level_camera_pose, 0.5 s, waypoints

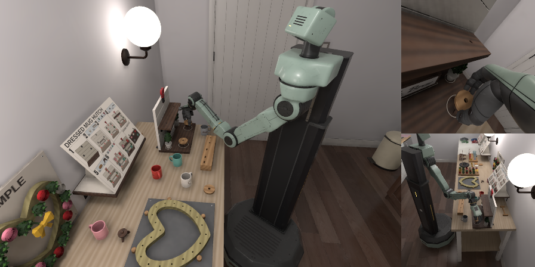R -98 819 1310, 0 100 1, -34 -1 94, 54, tips 20 14 149, 31 87 150, 8 87 150, -13 49 73. Base. Camera 896, 0 58 81, 100 1 0
R476705578500600501466499594054t500500500i500500500m500500500r500500500 B500500500

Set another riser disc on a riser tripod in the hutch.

R475706577500600501466499594039t500506500i500498500m500497500
